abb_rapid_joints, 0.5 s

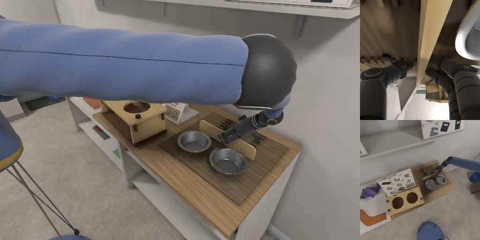R joints 90 60 -122 70 -38 47 -55, 819 -529 71, 9 66 -74, -98 17 3, 24, tips 0 -24 176, 15 22 178, -15 22 178. Torso joints 784. Base. Camera 55 -794 685, 68 48 -56, 57 -82 0
MoveAbsJ [89.6,59.8,-121.6,70.5,-38.0,47.5,-55.1], vmax, fine, tool0;
g_MoveTo 23.9;
Set_thumb [0.0,-24.2,176.4];
Set_index [15.2,22.2,178.1];
Set_middle [-15.2,22.2,178.2];
Set_torso [783.8];
Set_base [0.0,0.0,0.0];

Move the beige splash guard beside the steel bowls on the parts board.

MoveAbsJ [91.8,60.7,-122.1,71.2,-40.0,47.9,-55.8], vmax, fine, tool0;
g_MoveTo 28.1;
Set_thumb [0.0,-26.7,176.3];
Set_index [15.2,25.0,178.1];
Set_middle [-15.2,24.1,178.1];
